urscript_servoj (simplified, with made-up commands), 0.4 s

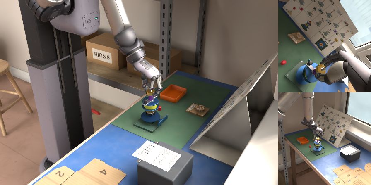R joints 138 4 16 128 34 31 -31, 449 -80 132, -1 0 -100, 100 -1 -1, 23, tips 13 20 104, 19 55 106, 5 55 105, -8 34 50. Torso joints 743. Base. Camera 931 -831 652, -50 70 -51, 82 57 -1
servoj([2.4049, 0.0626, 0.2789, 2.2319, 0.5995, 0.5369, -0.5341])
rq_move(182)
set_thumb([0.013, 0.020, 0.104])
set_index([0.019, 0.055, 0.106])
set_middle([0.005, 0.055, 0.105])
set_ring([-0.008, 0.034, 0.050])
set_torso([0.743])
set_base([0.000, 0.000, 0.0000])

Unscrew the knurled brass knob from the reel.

servoj([2.2635, 0.6028, 0.3734, 2.0256, -0.3465, -0.1218, -1.0048])
rq_move(231)
set_thumb([0.013, 0.035, 0.100])
set_index([0.018, 0.047, 0.103])
set_middle([0.005, 0.049, 0.102])
set_ring([-0.008, 0.035, 0.048])
